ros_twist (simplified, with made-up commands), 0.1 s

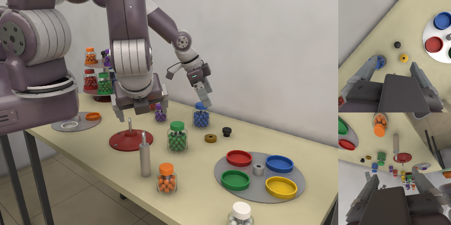R 260 -245 235, 37 57 -73, -90 41 -14, 94. L 604 -97 159, 39 -18 -90, -67 -73 -14, 94. Base. Camera -46 -817 493, 52 77 -38, 83 -56 -2

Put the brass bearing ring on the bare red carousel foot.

right_twist: {linear: {x: 0.000, y: 0.000, z: 0.000}, angular: {x: 0.00, y: 0.00, z: 0.00}}
right_gripper: {position: 0.094}
left_twist: {linear: {x: -0.027, y: -0.056, z: -0.006}, angular: {x: 0.00, y: 0.00, z: 0.00}}
left_gripper: {position: 0.094}
cmd_vel: {linear: {x: 0.000, y: 0.000}, angular: {z: 0.00}}
